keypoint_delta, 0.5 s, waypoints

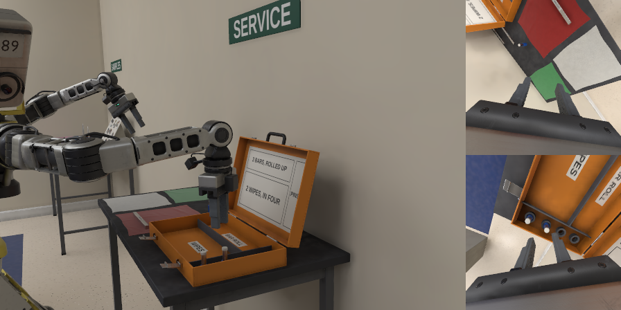R -40 313 989, 0 100 0, 41 0 91, 34. L -372 140 1642, 50 87 -6, -75 46 47, 50. Base. Camera 450, 0 16 99, 100 3 0

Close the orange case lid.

R500500500501501501501501501 L543492454528490461524474507
